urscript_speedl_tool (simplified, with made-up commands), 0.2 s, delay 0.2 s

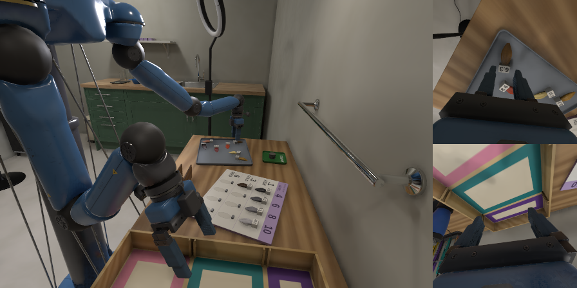R -31 351 309, 41 89 -18, 40 0 92, 94. L 130 489 1264, 0 100 -1, 39 -1 -92, 38. Base. Camera 540, 1 39 92, 100 -2 0

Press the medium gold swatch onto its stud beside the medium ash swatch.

right: speedl(in_tool([0.000, 0.000, 0.000, 0.00, 0.00, 0.00]), a=5)
right: rq_move(0)
left: speedl(in_tool([-0.003, -0.003, 0.052, -0.01, -0.01, -0.02]), a=5)
left: rq_move(152)
set_base([0.000, 0.000, 0.00])
